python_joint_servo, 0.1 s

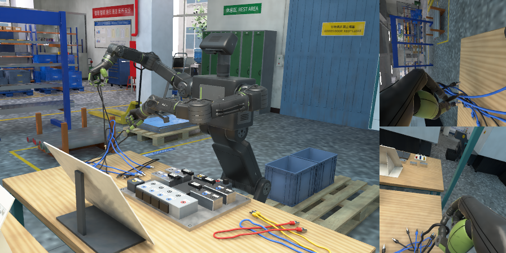R joints -7 113 24 99 104 -61 49, 482 -406 399, 12 32 -94, 93 -38 -1, 0, tips 18 36 106, 19 52 108, 6 45 63, -10 43 56, -22 41 51. L joints 83 -7 -90 89 61 -40 -29, 396 -284 195, 59 -34 -74, 50 86 1, 0, tips 15 -37 125, 16 -54 126, 6 -45 63, -10 -43 56, -22 -42 51. Torso joints 453. Base. Camera 1358 1113 612, -69 -69 -23, -71 70 3
right.servo_j([-0.131, 1.973, 0.410, 1.730, 1.811, -1.062, 0.849])
right.gripper.move(0.000)
right.move_thumb(0.018, 0.036, 0.106)
right.move_index(0.019, 0.052, 0.108)
right.move_middle(0.006, 0.045, 0.063)
right.move_ring(-0.010, 0.043, 0.056)
right.move_little(-0.022, 0.041, 0.051)
left.servo_j([1.444, -0.115, -1.577, 1.553, 1.057, -0.697, -0.511])
left.gripper.move(0.000)
left.move_thumb(0.015, -0.037, 0.125)
left.move_index(0.016, -0.054, 0.126)
left.move_middle(0.006, -0.045, 0.063)
left.move_ring(-0.010, -0.043, 0.056)
left.move_little(-0.022, -0.042, 0.051)
torso.move(0.453)
base.move(0.000, 0.000, 0.000)

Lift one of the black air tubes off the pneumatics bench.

right.move_thumb(0.018, 0.043, 0.103)
right.move_index(0.020, 0.046, 0.104)
right.move_middle(0.006, 0.044, 0.063)
right.move_little(-0.021, 0.041, 0.051)
left.servo_j([1.444, -0.115, -1.576, 1.555, 1.056, -0.697, -0.510])
left.move_thumb(0.016, -0.051, 0.120)
left.move_index(0.018, -0.038, 0.120)
left.move_little(-0.021, -0.042, 0.051)
